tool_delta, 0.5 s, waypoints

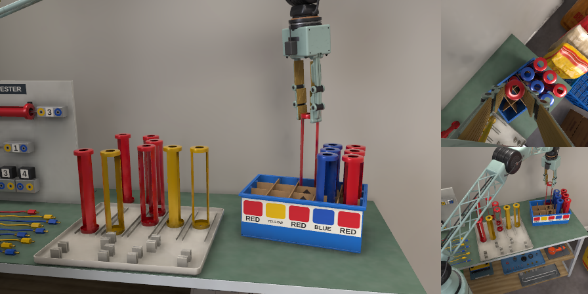R 254 166 1197, 8 100 4, 42 0 -91, 53. Base. Camera 1311, 0 22 98, 100 1 0

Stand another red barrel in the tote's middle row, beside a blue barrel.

R493500578500501500494 B500500500
